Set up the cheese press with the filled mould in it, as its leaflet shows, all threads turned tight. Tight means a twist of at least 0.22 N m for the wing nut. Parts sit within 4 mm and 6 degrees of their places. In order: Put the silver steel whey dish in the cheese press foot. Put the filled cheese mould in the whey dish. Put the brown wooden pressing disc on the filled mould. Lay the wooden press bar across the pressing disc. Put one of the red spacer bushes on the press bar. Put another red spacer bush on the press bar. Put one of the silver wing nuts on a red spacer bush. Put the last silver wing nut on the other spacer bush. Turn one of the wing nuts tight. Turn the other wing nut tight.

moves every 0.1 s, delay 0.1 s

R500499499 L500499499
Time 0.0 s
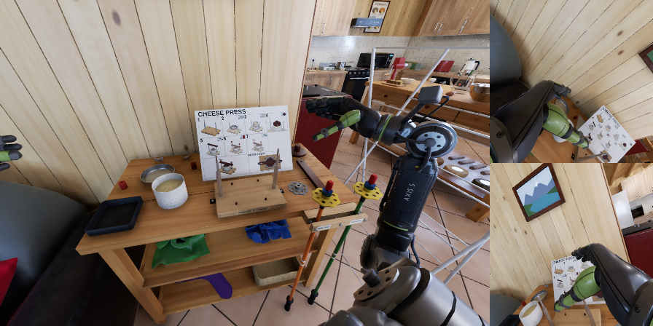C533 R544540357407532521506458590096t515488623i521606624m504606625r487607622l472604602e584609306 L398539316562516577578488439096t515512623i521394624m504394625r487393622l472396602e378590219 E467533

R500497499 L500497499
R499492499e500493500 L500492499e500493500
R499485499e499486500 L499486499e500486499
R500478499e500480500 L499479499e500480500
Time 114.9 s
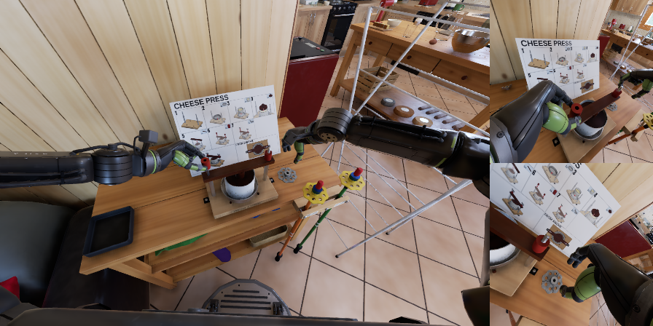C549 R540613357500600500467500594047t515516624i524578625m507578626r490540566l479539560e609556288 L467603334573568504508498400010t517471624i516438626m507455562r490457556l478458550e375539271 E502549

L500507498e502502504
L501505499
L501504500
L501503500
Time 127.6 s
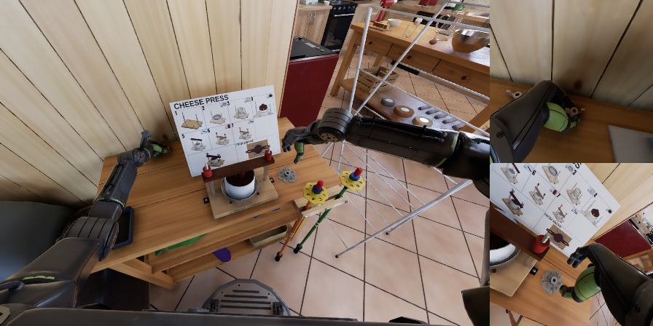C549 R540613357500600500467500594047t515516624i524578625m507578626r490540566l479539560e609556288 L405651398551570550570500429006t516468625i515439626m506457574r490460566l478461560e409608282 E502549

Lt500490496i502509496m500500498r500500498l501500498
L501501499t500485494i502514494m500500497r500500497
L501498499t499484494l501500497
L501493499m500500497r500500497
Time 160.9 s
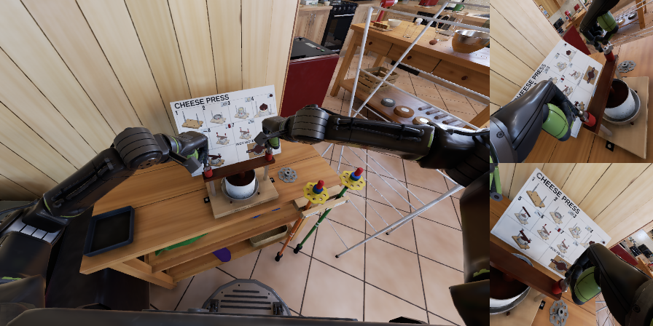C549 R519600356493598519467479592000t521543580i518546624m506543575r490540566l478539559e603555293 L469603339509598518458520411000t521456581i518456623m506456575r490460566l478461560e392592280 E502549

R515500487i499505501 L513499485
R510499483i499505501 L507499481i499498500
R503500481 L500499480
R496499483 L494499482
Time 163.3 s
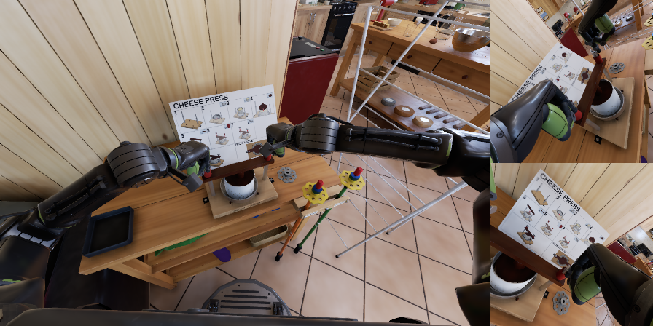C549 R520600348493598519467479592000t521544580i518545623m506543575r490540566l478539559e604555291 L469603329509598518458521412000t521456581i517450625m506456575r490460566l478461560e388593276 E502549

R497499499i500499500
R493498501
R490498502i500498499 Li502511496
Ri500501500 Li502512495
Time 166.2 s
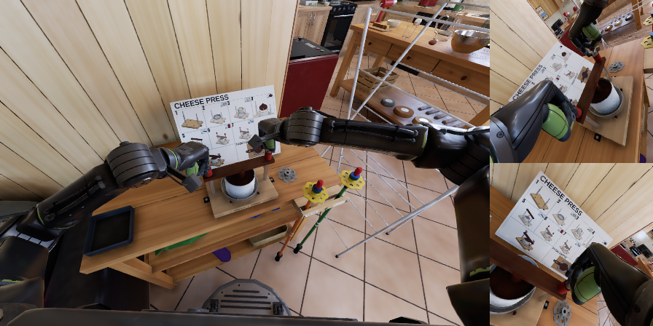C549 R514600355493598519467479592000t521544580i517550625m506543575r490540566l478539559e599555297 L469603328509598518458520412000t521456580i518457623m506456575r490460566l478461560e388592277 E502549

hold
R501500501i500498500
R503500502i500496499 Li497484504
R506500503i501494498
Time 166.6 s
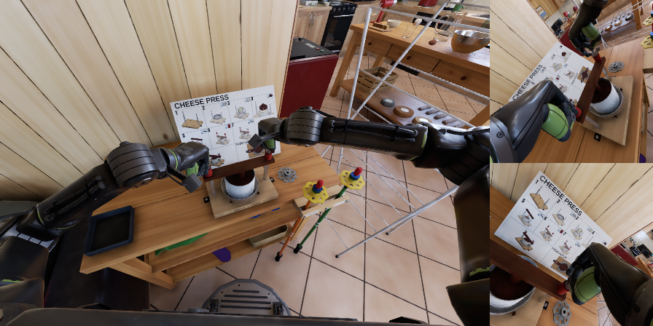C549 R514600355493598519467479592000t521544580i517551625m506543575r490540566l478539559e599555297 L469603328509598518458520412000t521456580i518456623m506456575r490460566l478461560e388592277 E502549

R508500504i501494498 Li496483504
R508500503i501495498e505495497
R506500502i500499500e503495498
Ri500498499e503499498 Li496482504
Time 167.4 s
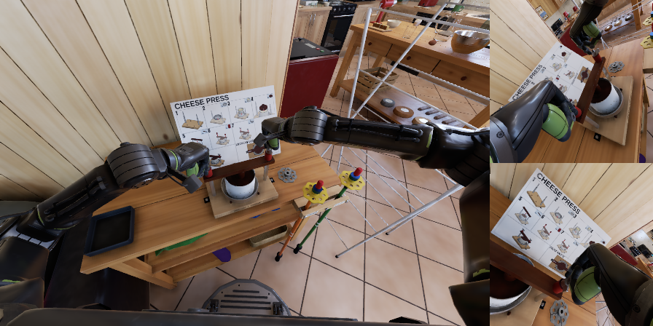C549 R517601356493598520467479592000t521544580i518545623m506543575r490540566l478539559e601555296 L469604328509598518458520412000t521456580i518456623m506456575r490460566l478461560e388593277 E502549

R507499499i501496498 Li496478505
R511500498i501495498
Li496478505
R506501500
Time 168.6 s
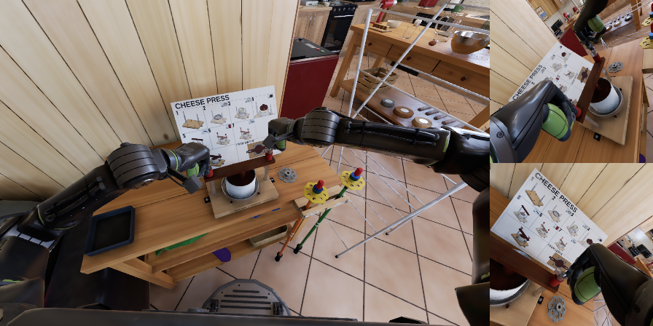C549 R522600354492598520467478592000t521544580i518545623m506543575r490540566l478539559e605555293 L469604328509598518458520412000t521456580i518454624m506456575r490460566l478461560e389593277 E502549

Ri502489495
R504504499
R506504493i502490495
R507504486
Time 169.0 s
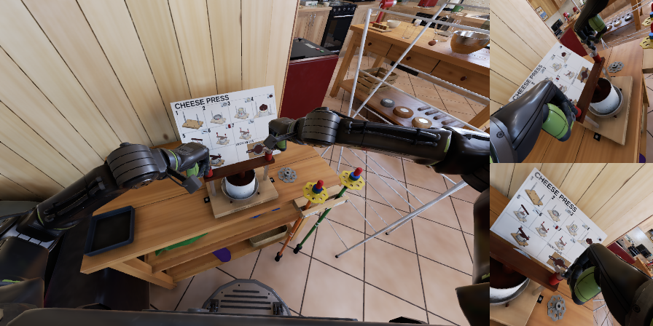C549 R522600353492598520467478592000t521544580i518546624m506543575r490540566l478539559e606555292 L469604328509598518457520412000t521456580i518454624m506456575r490460566l478461560e389593277 E502549

R505504485
R504505488i502487494 Li496477504
R503505492i503485494 Li496478504
Li496476505
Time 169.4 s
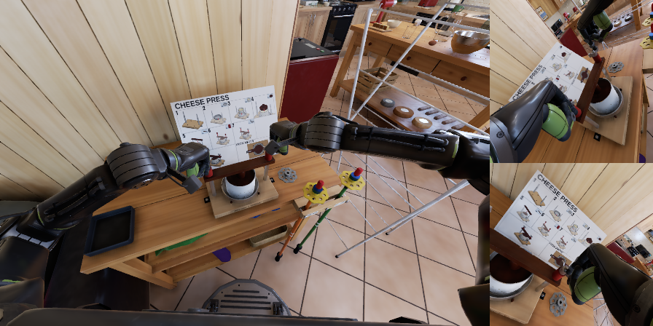C549 R523599350492597521467478592000t521544580i516556627m506543575r490540566l478539559e607555291 L470603328509598518457520412000t521456580i518456622m506456575r490460566l478461560e389593277 E502549

Ri503481493 Li496478506
Ri501482493 Li495474506
Ri501481493 Li496480506
R501505496 Li495477506
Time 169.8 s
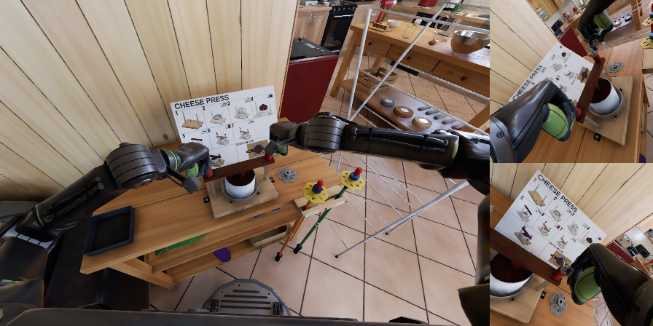C549 R522599350493597521467478592000t521544580i516556627m506543575r490540566l478539559e607555291 L469603328510598518457520412000t521456580i518455622m506456575r490460566l478461560e388593277 E502549

R500505496 Li496479506
Ri503482493 Li497484505
Li497487505
Li497486505
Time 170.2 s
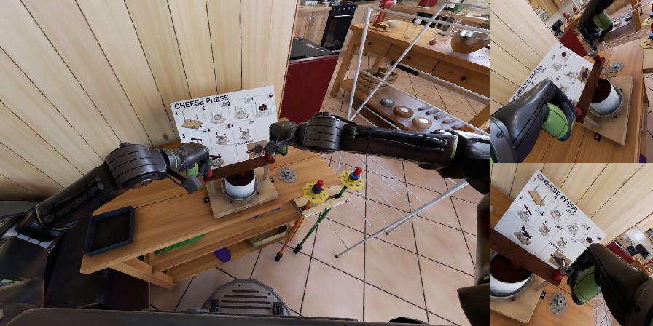C549 R522599350493597521467478592000t521544580i516555626m506543575r490540566l478539559e606555291 L469603328509598518458520412000t521456580i518457622m506456575r490460566l478461560e388593276 E502549

R500505495i503482493 Li497489504
R500505495 Li498489504
R501505501i503482493 L501500499i498490504
R502504507 L502499494
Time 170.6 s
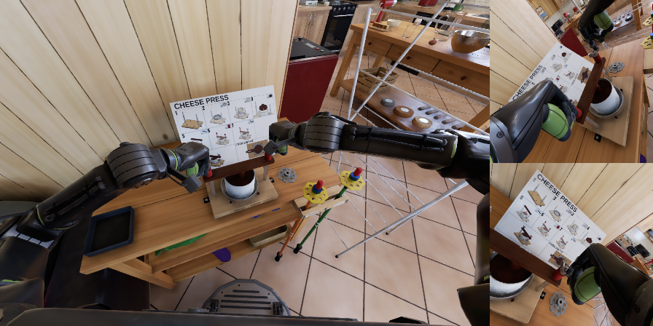C549 R522599350492597521467478592000t521544580i516552626m506543575r490540566l478539559e606555291 L469603328509598518458521412000t521456580i518457622m506456575r490460566l478461560e388593276 E502549

R503500506i503484494 L502495494i498492503
R503494501i503486494 L502488497
R504485498i503487494 L503481499i499497501
R504479497i502490495e500485499 L502477498i499498501
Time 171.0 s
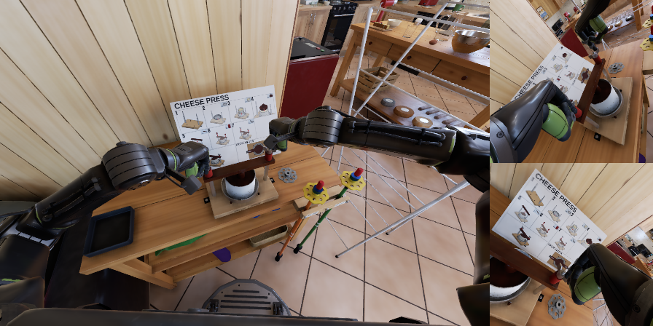C549 R522597352493598519467479592000t521543580i519538620m506543575r490540566l478539559e606553291 L470599326509598518458521412000t521456580i517450625m506456575r490460566l478461560e389591278 E502549

R504479499i500500501 L498480496i500502500
R505484501i499506503 L494485496
R504492501i499507503 L494492497
Ri499506502 Li500501500
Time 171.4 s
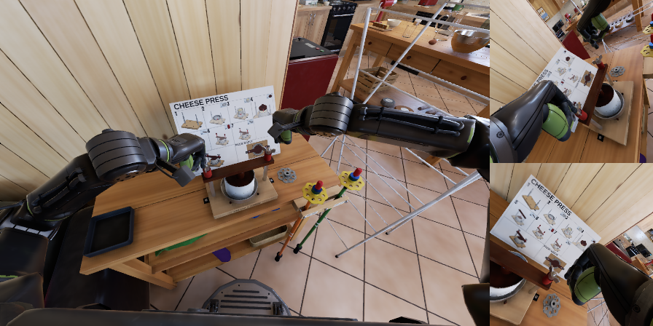C549 R524591352493598519467479592000t521543581i518543623m506543575r490540566l478539559e607550290 L468593326509598518458521412000t521456580i517451625m506456575r490460566l478461560e388588280 E502549

Li500501500
hold
Ri499502501
R500499499
L500499499
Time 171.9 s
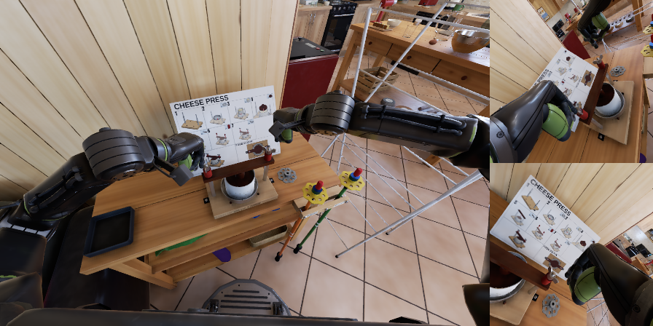C549 R524591352493598519467479592000t521543580i517546624m506543575r490540566l478539559e607550290 L468593325509598518458520412000t521456580i517452625m506456575r490460566l478461560e388588280 E502549

Ri500502501
R500499498
Ri500501500
hold
hold
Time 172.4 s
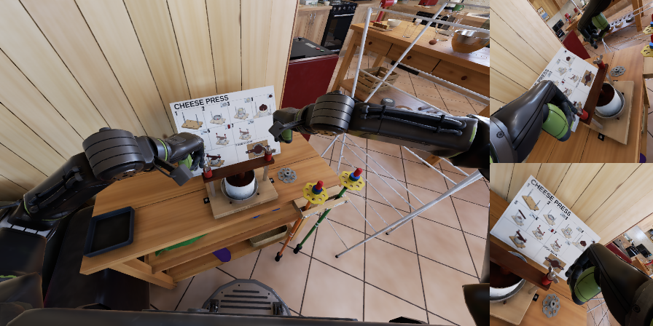C549 R524591352493598519467479592000t521544580i518546624m506543575r490540566l478539559e607550290 L468593326509598518458520412000t521456580i517452625m506456575r490460566l478461560e388588280 E502549

R495506506i500502501
R490514511i500502501
R491517509
R495515505i499501500
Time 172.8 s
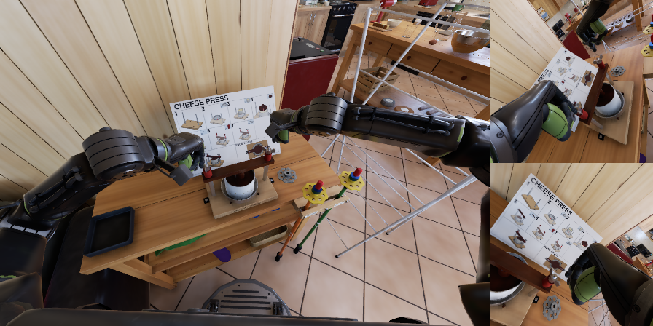C549 R521595355493598519467479592000t521544580i518547624m506543575r490540566l478539559e603552293 L468593326509598518458520412000t521456580i517452625m506456575r490460566l478461560e388588280 E502549

R498513502
R501511499
R505507494
R508501491i500502501
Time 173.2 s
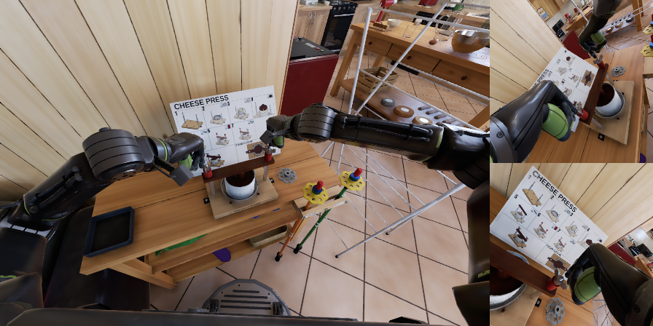C549 R521601356493598519467479592000t521543580i518545624m506543575r490540566l478539559e604555293 L468593325509598518458521412000t521456580i517452625m506456575r490460566l478461560e388588280 E502549

R508499489
R505499488
R503499488
R500499488
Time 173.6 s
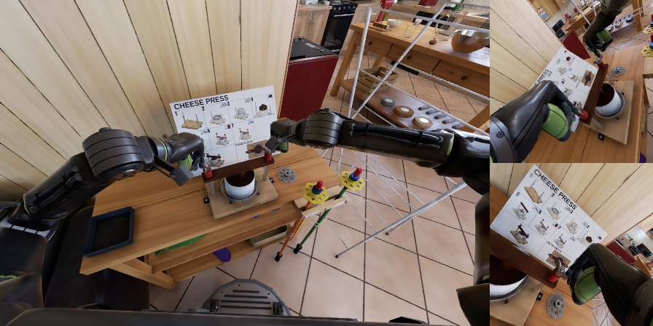C549 R524601352493598520467479592000t521544580i517550625m506543575r490540566l478539559e607556290 L468593325509598518458520412000t521456580i517452625m506456575r490460566l478461560e388588280 E502549

R499499489e502496499
R499499490i500495498
hold
R498499496i501494498
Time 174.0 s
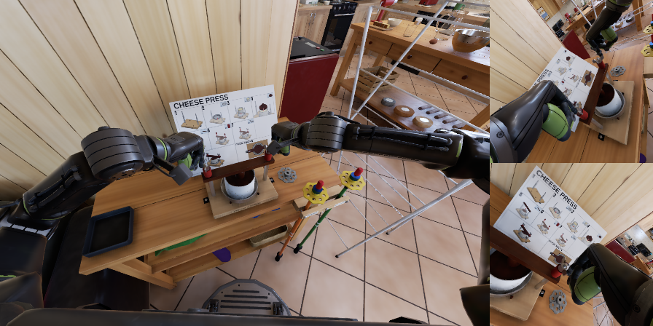C549 R524600349493598520467479592000t521544580i517550625m506543575r490540566l478539559e607554289 L468593325509598518458520412000t521456580i517452625m506456575r490460566l478461560e388588280 E502549

Ri500497499
hold
hold
R501499499
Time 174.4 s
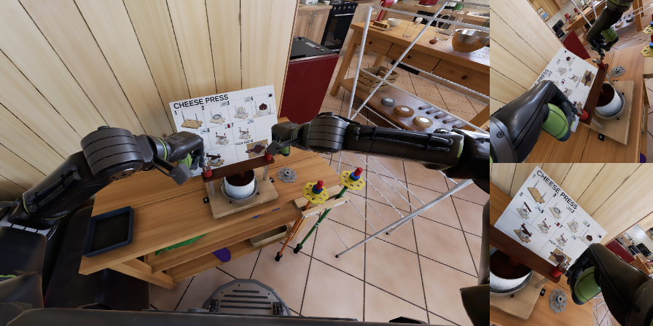C549 R524600349493598520467479592000t521544580i517548624m506543575r490540566l478539559e607554289 L468593325509598518458520412000t521456580i517452625m506456575r490460566l478461560e388588280 E502549

R503498500
R503493500
R501487500
R500482500i500501500
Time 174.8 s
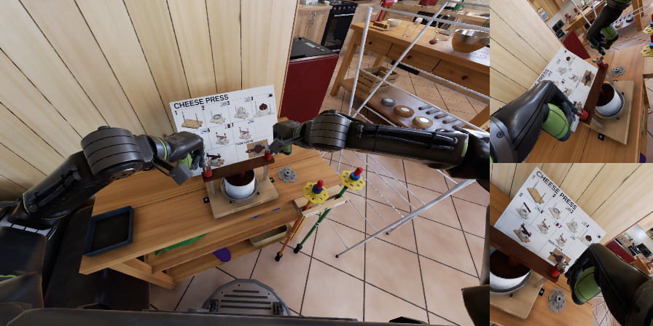C549 R525598349493598519467479592000t521544580i518545624m506543575r490540566l478539559e608553289 L468593326509598518458521412000t521456580i517452625m506456575r490460566l478461560e388588280 E502549

R500478500
R504481501
R507486501i499504501
R505492501
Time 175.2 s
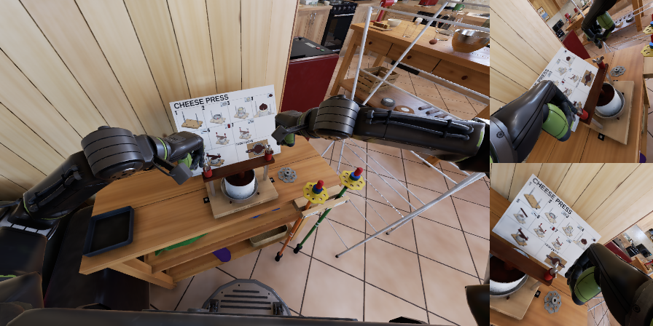C549 R526590350493598519466479592000t521543581i518545623m506543575r490540566l478539559e609549288 L468593326509598518458520412000t521456580i517452625m506456575r490460566l478461560e388588280 E502549

hold
Ri500502501
R500499499
R502499498 L500498499
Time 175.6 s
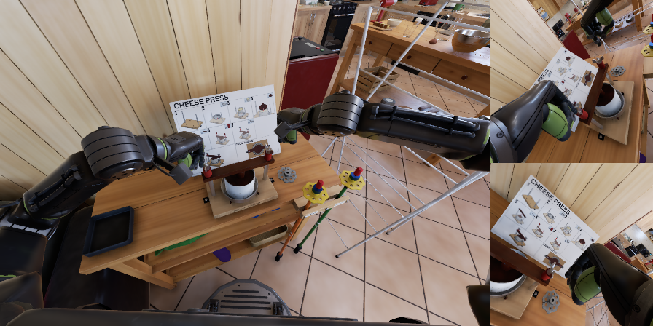C549 R526590350493598519467479592000t521543580i518546624m506543575r490540566l478539559e609549288 L468593326509598518458520412000t521456580i517452625m506456575r490460566l478461560e388588280 E502549

R511497497i500502501 L500491499
R521494496 L500482499
R532492495 L501474499
R539491495e523497471 L501470498
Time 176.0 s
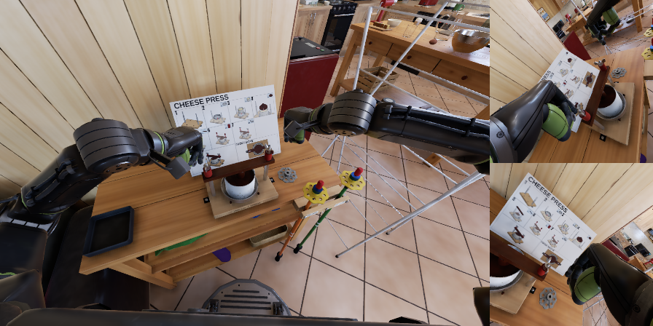C549 R535588349493598520467479592000t521544580i518547624m506543575r490540566l478539559e615549281 L468586326509598518458521411000t521456580i517452625m506456575r490460566l478461560e390585284 E502549

R542490495e524495467 L501473498
R539490494 L500480499
R532492495 L499489499
R522493496 L499496499
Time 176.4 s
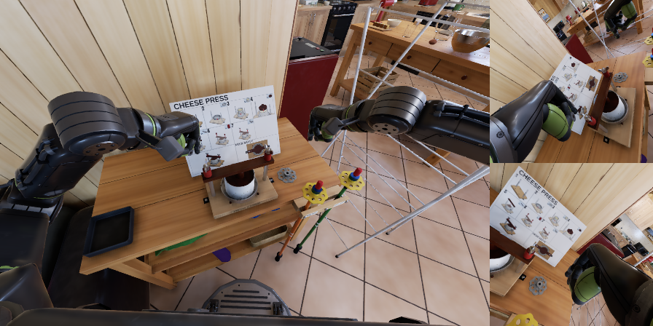C549 R551585347492598520467478592000t521544580i518547624m506543575r490540566l478539559e623549268 L468578326509598518458521412000t521456580i517452625m506456575r490460566l478461560e391580288 E502549

R511496498
hold
hold
hold
